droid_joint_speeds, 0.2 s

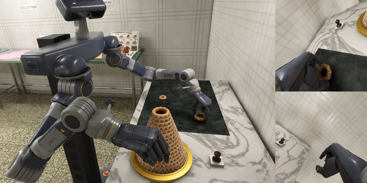R joints 104 57 -56 119 74 -70 -2, 416 -422 243, 43 0 -90, 90 0 43, 12, tips 15 28 124, 15 67 126, 7 43 74, -10 40 66, -22 39 59. L joints 38 58 -71 79 57 -62 -5, 593 122 40, 2 -1 -100, -80 60 -2, 39, tips 15 -6 124, 15 -76 125, 7 -43 69, -10 -41 61, -21 -40 55. Torso joints 585. Base. Camera 456 -782 617, -21 88 -43, 98 21 -5

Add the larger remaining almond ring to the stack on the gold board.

[0.00, 0.00, 0.00, 0.00, 0.00, 0.00, 0.00, 0.87, 0.000, 0.000, 0.000, 0.000, 0.000, 0.000, 0.000, 0.000, 0.000, 0.000, 0.000, 0.000, 0.000, 0.000, 0.000, -0.15, -0.05, -0.16, 0.39, -0.20, -0.08, 0.40, 0.75, 0.000, 0.000, 0.000, 0.000, 0.000, 0.000, 0.000, 0.000, 0.000, 0.000, 0.000, 0.000, 0.000, 0.000, 0.000, 0.001, 0.000, 0.000, 0.00]
